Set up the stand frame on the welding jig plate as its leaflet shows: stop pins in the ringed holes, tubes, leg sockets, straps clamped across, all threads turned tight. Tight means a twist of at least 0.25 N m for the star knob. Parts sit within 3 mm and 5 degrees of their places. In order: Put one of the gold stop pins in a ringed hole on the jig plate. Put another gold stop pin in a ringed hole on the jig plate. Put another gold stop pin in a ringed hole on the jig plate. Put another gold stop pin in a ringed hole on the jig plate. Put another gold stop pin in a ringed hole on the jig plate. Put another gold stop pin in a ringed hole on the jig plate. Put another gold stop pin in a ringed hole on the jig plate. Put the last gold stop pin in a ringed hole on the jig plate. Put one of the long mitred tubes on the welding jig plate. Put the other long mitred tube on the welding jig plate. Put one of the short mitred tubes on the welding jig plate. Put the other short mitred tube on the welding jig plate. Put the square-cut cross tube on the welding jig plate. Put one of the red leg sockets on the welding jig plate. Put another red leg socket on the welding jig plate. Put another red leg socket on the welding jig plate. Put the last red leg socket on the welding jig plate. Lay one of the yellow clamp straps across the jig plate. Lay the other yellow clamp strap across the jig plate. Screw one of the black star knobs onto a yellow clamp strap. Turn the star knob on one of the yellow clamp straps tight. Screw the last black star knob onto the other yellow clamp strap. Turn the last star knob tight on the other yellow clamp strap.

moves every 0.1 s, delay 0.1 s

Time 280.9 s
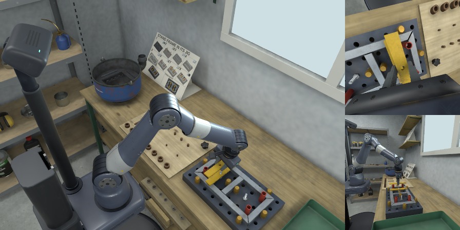C543 R557760436482596521440472575030e494659419

R536501460503500502500
R536503460502500501500
R534506461502500501500
R532509464
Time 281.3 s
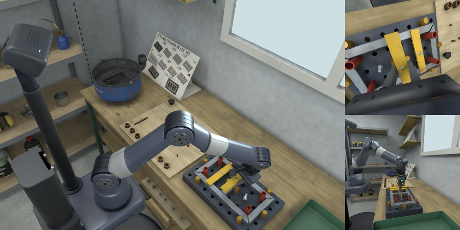C543 R573762419480595525440468573030e506671410

R523513474
R513514484
R505508494
R501502499
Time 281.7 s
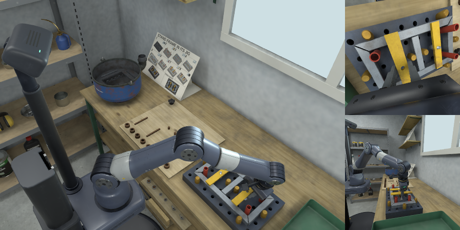C543 R578767413480595525440468573030e512680405

R499498500
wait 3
R499498501
hold
R498498501
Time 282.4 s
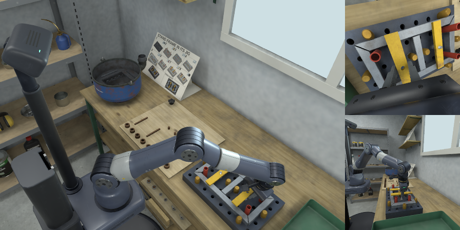C543 R578767413480595525440468573030e512680406

hold
R499498500
hold
R499502500
R498507501
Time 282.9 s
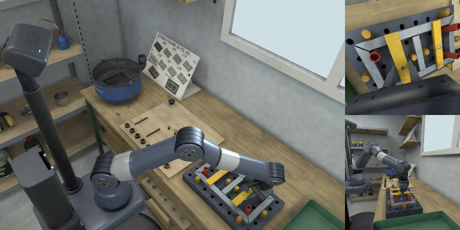C543 R578768413480595525440468573030e512680406

R498510501
R499510500
R499509500
R499508500
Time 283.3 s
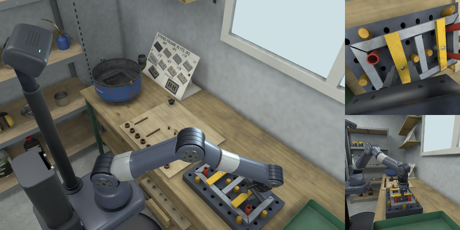C543 R578772413480595525440468573030e514682406

R499505500
R499502500
hold
hold
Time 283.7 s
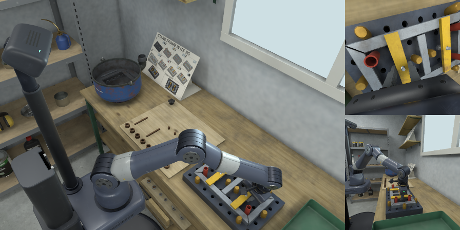C543 R578774413480595525440468573030e514682406

R499500500500500500515
hold
hold
hold
hold
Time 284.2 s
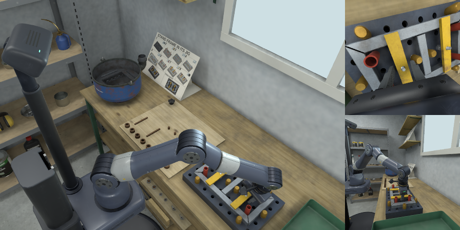C543 R578775413480595525440468573045e514683406

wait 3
R499486500
R498472501500500500512
R495462509
R490461519
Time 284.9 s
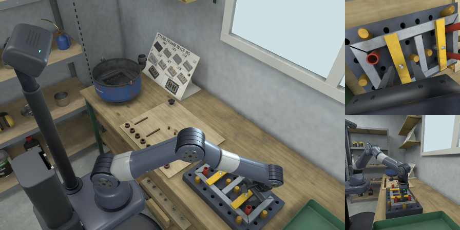C543 R578767414480595525440468573054e511677407

R483469532500499499500
R478480542500498499500
R476488547501497498500
R476494549501497497500
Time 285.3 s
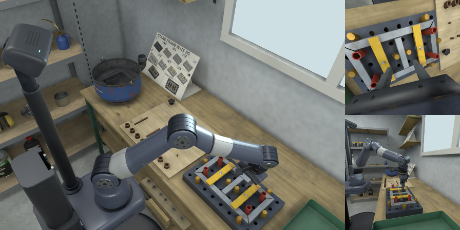C543 R570755429481595524438469572057e502666415

R476498548501496497500
R476499548501495497500
R476499548501495496500
R475499550500495496500
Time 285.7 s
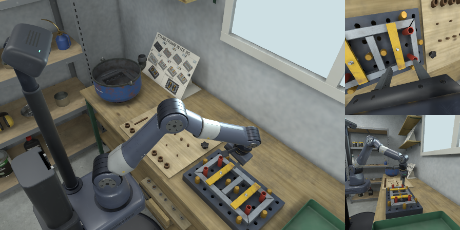C543 R560755451484596524432471568057e494659424

R476499548500494496500
R476500549501494496500
R477499548501495496500
R476499548501495496500
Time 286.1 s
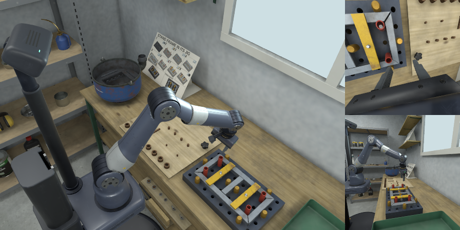C543 R550755473488597523425476562057e488656434

R476499548501495496500
R476499548501494496500
R476499548500494496500
R477499548500495496500
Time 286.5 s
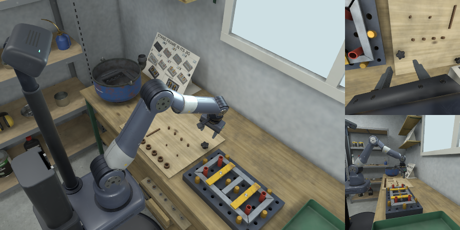C543 R540755494492597523419481555057e482656443

R476500548500495496500
R476499548501494496500
R477499548501494496500
R476500549500495496500
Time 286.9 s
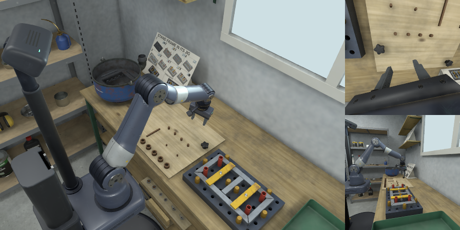C543 R529755516496598522413486548057e477658453

R476500548500495496500
R476499547500494497500
R477498547500494497500
R476499548500495496500
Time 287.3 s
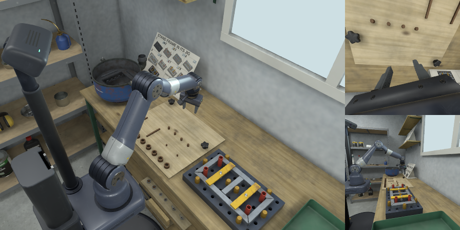C543 R519755537500598521409491541057e473664465

R477500547500495496500
R476501547500495496500
R477504547500495497500
R477507547500496497500
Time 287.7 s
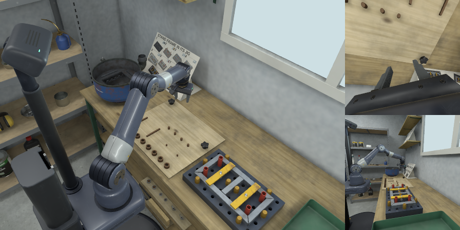C543 R509755559504598520406497534057e468674478

R478514545501497498500
R478521542501498499500
R483530533
R488535524
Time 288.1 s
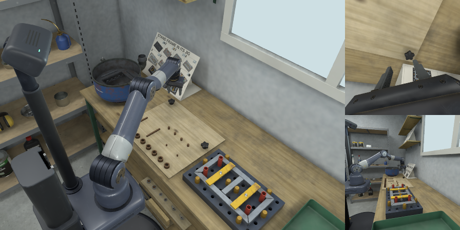C543 R499763579505598520405499530057e465693491

R493532514
R496525506
R499513501501499499500
hold
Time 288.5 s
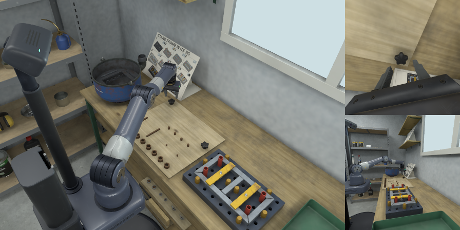C543 R497777584506598520404500529057e465703495

R500498498500500500500
hold
hold
hold
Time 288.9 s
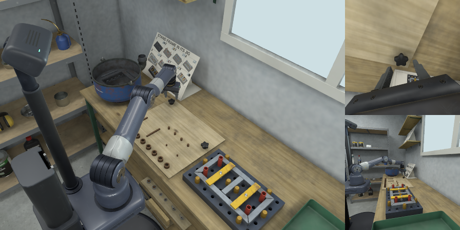C543 R497776584506598520404500529057e465702495

hold
R501499498
hold
hold
R500499498
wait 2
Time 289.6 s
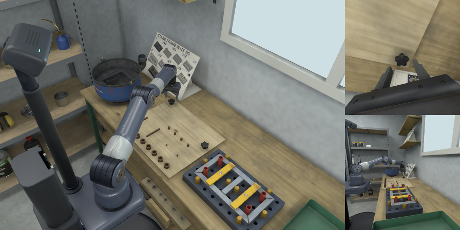C543 R497776584506598520404500529057e465702494

R500509498500501500500
R500519498
R500521499500501500500
R500515499
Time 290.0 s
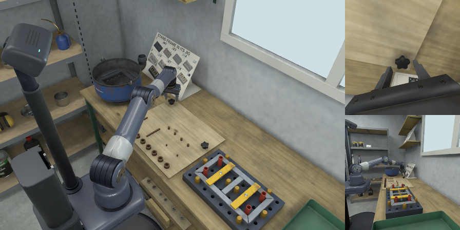C543 R497782584506598520405500530057e465705495

R500508499
hold
hold
R500498499501500500460
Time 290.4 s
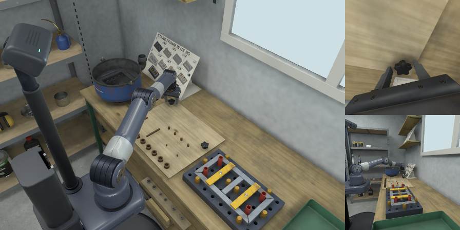C543 R497785584506598520405500531057e465706495

R500498499501500500460
R500498498500500500460
R500499498500500500460
R500499499500500500490
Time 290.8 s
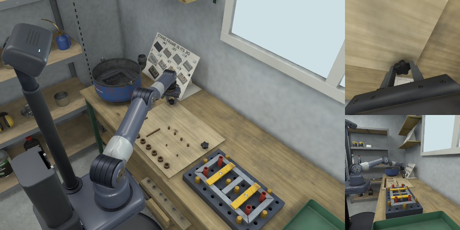C543 R497785584506598520405500531038e465706495

R500499499500500500490
R499499499500500500490
hold
hold
hold
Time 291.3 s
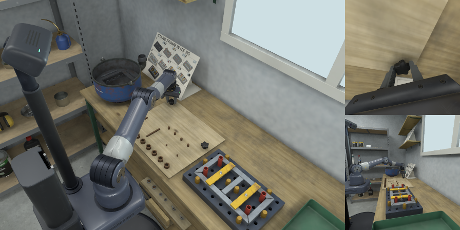C543 R497785584506598520405500531038e465706495

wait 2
R500486498
R502472496
R506460488
R510458478500499500500
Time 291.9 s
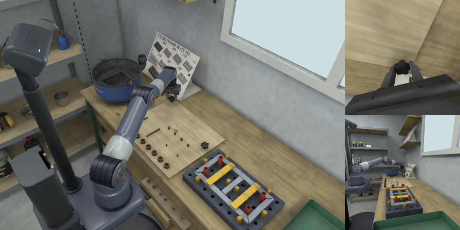C543 R498775582506598520405500531038e465698493

R515460467500498500500
R519470459499496500500
R521478454499494500500
R522485452498492500500
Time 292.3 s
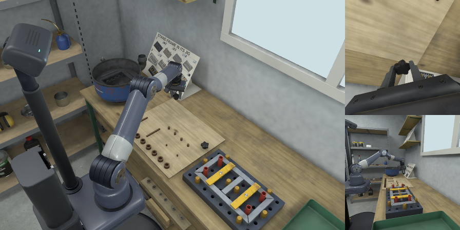C543 R506762565505598520403500525038e468678481

R523489451498489500500
R524492451498487500500
R524495449498485500500
R524497448498485500500
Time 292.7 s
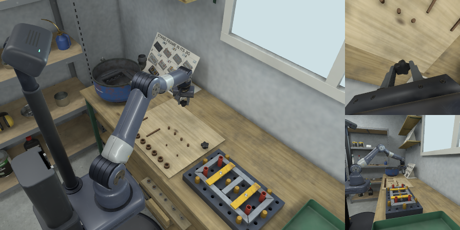C543 R516759544502598518400500506038e473667469

R524498449499485500500
R523499450499486500500
R523499450499486500500
R523499449499485500500
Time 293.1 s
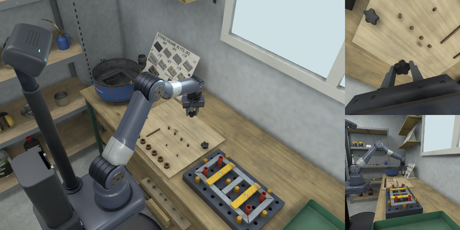C543 R528758519497598517402500481038e477661457

R523499450499485500500
R523499450499485500500
R523499450499485500500
R523500450499485500500
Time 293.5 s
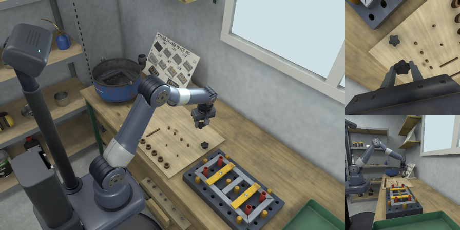C543 R537758500494599515408500462038e482658448

R523499449499485500500
R523499449500486500500
R523499450500486500500
R523499451500485500500
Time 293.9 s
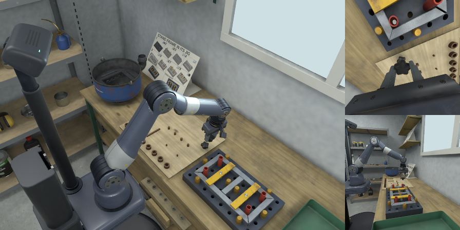C543 R547758478490599514418500442038e488658438

R523499451500485501500
R523500450500485501500
R523500450500486500500
R524500450501485500500
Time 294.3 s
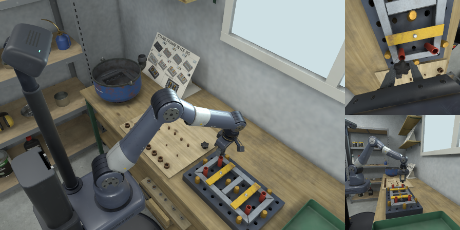C543 R558758456486598512433500426038e494660429

R523499450501485501500
R523500450500486501500
R523501451500488501500
R523502451501490500500
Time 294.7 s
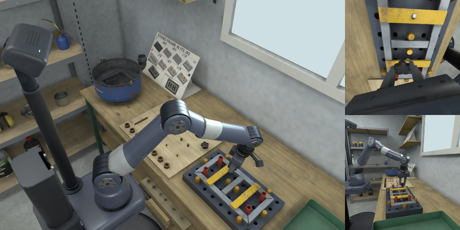C543 R568759434483598510450500413038e502666420

R522504451501493500500
R521505455500496500500
R516509466500498500500
R510510478500499500500
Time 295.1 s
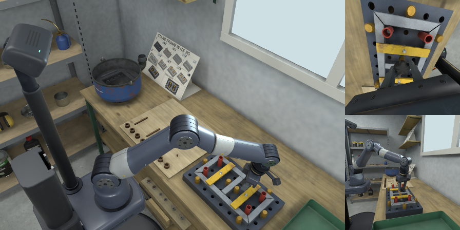C543 R578762414481598510457501410038e509674411

R504507490
hold
R499499500
hold
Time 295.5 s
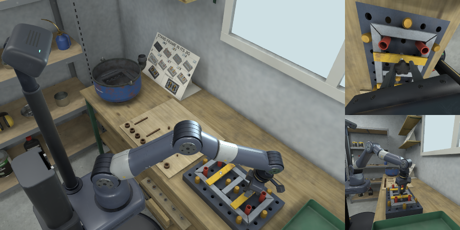C543 R578763413481598509458500409038e510676410

hold
hold
R499500501
R498500501
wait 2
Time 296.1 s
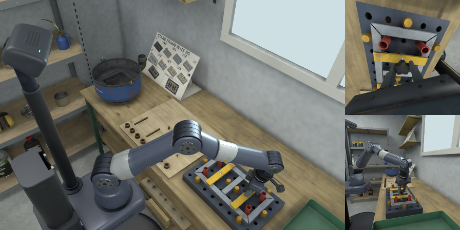C543 R578763413481598509457500410038e510676410

hold
R499504500
R499508500
R499509500
R499506500
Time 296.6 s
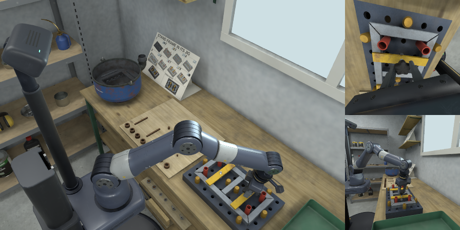C543 R578766413481598509457500410038e511677410

R499503500
hold
hold
R499500500500518500500
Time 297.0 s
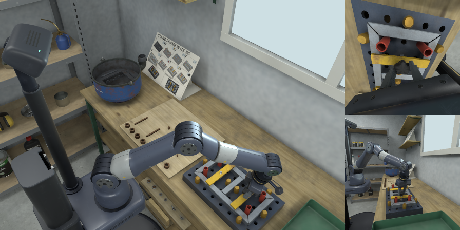C543 R578767413481598509457500410038e511677410

R500500500500536500500
R500501500500541500500
R500501500500542500500
R500501500500542500500
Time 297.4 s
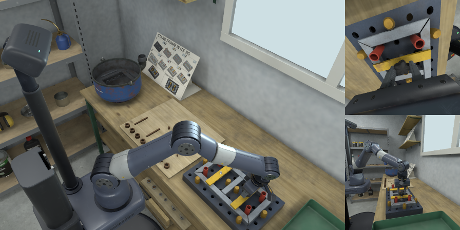C543 R578767413489598518415500448038e509674408

R500501500500543500500
R499501499500542500500
R499500499500543500500
R499500499500543500500
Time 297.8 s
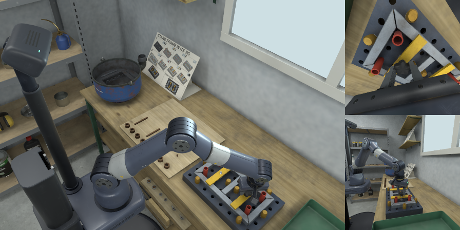C543 R579767413503598521401500511038e504668407

R499500499500542500500
R499500499500542500500
R499500499500542500500
R499500499500543500500
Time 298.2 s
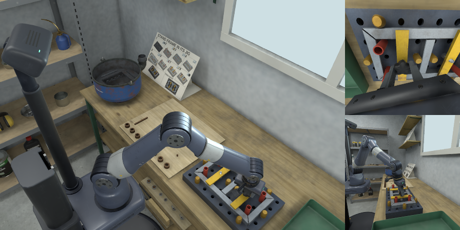C543 R579767413515598516427500568038e500664408

R499500499500543500500
R499500499500542500500
R499500499500542500500
R499500499500543500500
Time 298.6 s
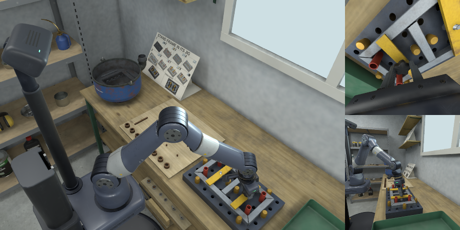C543 R579768413521598504483500599038e498661412

R498500499500543500500
R498500499500542500500
R498500500500543500500
R498500500501543500500
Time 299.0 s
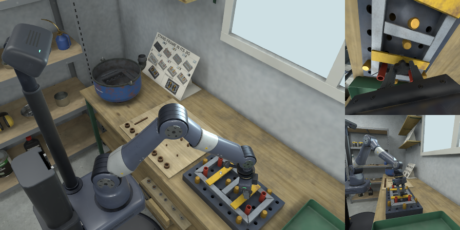C543 R579768413518598489554500584038e498662415

R498500500501543500500
R498500500500542500500
R498500500501542500500
R498500500501543500500
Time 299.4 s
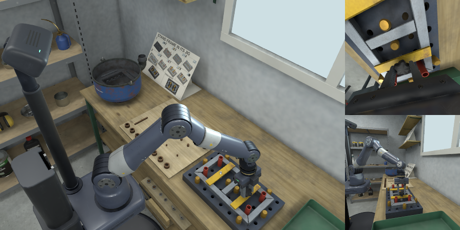C543 R579768412508598480594500535038e502666418

R498500500500543500500
R498500500501542500500
R499499500501542500500
R499499500500543500500
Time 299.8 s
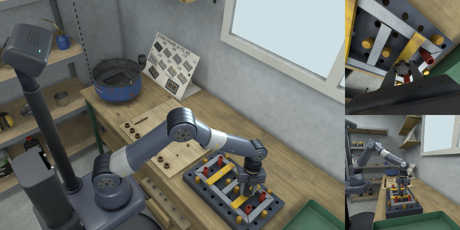C543 R578768412494598480596500472038e506671418

R499499501500543500500
R499499501500543500500
R499499501500542499500
R499499500500543499500
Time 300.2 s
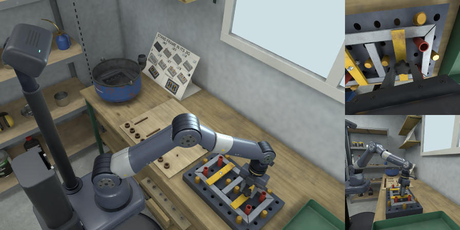C543 R578768413484598486566500425038e510676417

R499499500500540500500
R499499500500524500500
hold
hold
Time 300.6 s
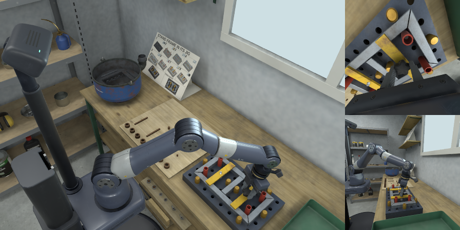C543 R578768413480598493533500405038e512678415

hold
R500499500500500500513
hold
R499500500
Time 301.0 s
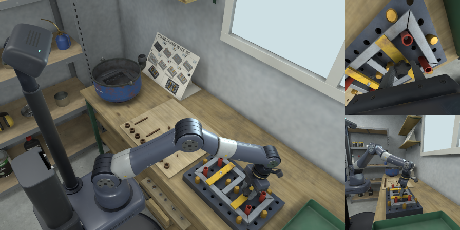C543 R578767413480598493533500405051e512678415

hold
R499500500501488499500
R499499499501467498500
R499499499501452498500
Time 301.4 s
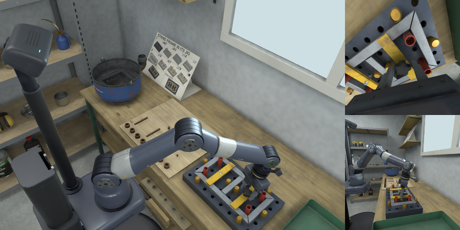C543 R578768413483598490554500416051e511677415

R499499500501447498500
R500499500501446499500
R500499500502446499500
R500499500502446500500
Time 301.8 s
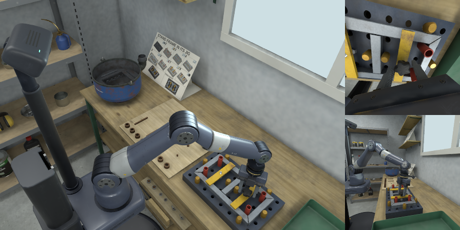C543 R578768413499599484600500491051e506670417

R499499500502447500500
R499499500502448500500
R499499499502448501500
R500500500502447501500
